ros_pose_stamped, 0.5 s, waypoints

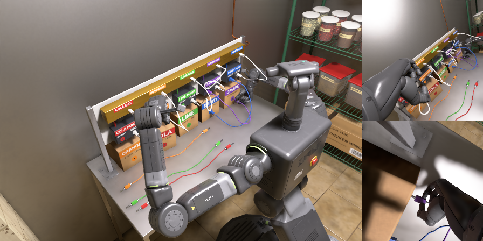R 555 -368 44, 22 82 -53, -6 -53 -84, 3, tips 17 34 106, 18 58 108, 7 45 63, -10 43 56, -22 41 51. L 339 312 457, 20 -42 -88, -78 47 -41, 18, tips 17 -23 107, 17 -70 107, 6 -43 74, -10 -40 66, -21 -39 60. Base. Camera -347 760 1103, 61 -46 -64, -64 -77 -6
right_pose: {position: {x: 0.5548, y: -0.3681, z: 0.0440}, orientation: {x: -0.872, y: 0.081, z: -0.082, w: 0.476}}
right_gripper: {position: 0.0027}
right_thumb: {thumb_x: 0.0168, thumb_y: 0.0338, thumb_z: 0.1062}
right_index: {index_x: 0.0184, index_y: 0.0577, index_z: 0.1083}
right_middle: {middle_x: 0.0068, middle_y: 0.0452, middle_z: 0.0632}
right_ring: {ring_x: -0.0100, ring_y: 0.0430, ring_z: 0.0562}
right_little: {little_x: -0.0217, little_y: 0.0415, little_z: 0.0513}
left_pose: {position: {x: 0.3395, y: 0.3115, z: 0.4573}, orientation: {x: 0.454, y: -0.857, z: 0.242, w: 0.010}}
left_gripper: {position: 0.0184}
left_thumb: {thumb_x: 0.0170, thumb_y: -0.0235, thumb_z: 0.1066}
left_index: {index_x: 0.0169, index_y: -0.0704, index_z: 0.1074}
left_middle: {middle_x: 0.0058, middle_y: -0.0434, middle_z: 0.0743}
left_ring: {ring_x: -0.0099, ring_y: -0.0401, ring_z: 0.0660}
left_little: {little_x: -0.0211, little_y: -0.0387, little_z: 0.0596}
base: {forward: 0.0000, left: 0.0000, turn_left: 0.000}

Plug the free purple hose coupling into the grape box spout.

right_pose: {position: {x: 0.5722, y: -0.3670, z: 0.0478}, orientation: {x: -0.872, y: 0.080, z: -0.084, w: 0.476}}
right_gripper: {position: 0.0000}
right_thumb: {thumb_x: 0.0216, thumb_y: 0.0603, thumb_z: 0.0879}
right_index: {index_x: 0.0248, index_y: 0.0319, index_z: 0.0879}
right_middle: {middle_x: 0.0068, middle_y: 0.0447, middle_z: 0.0625}
right_ring: {ring_x: -0.0101, ring_y: 0.0431, ring_z: 0.0560}
right_little: {little_x: -0.0214, little_y: 0.0414, little_z: 0.0513}
left_pose: {position: {x: 0.3394, y: 0.3112, z: 0.4574}, orientation: {x: 0.454, y: -0.857, z: 0.243, w: 0.011}}
left_gripper: {position: 0.0196}
left_thumb: {thumb_x: 0.0168, thumb_y: -0.0232, thumb_z: 0.1060}
left_index: {index_x: 0.0164, index_y: -0.0705, index_z: 0.1071}
left_middle: {middle_x: 0.0058, middle_y: -0.0430, middle_z: 0.0737}
left_ring: {ring_x: -0.0100, ring_y: -0.0401, ring_z: 0.0658}
left_little: {little_x: -0.0208, little_y: -0.0386, little_z: 0.0597}
base: {forward: 0.0001, left: 0.0000, turn_left: 0.000}
